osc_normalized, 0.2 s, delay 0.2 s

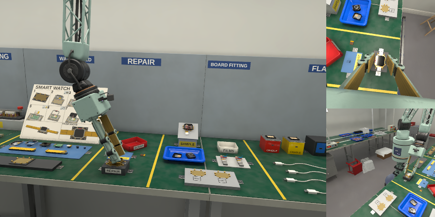R 506 364 73, 44 0 -90, 0 -100 0, 50. Base. Camera 749 -427 432, -9 97 -22, 99 10 4

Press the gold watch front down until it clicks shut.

[0.001, 0.003, 0.008, 0.000, 0.000, 0.000, 0.43, 0.000, 0.000, 0.000]
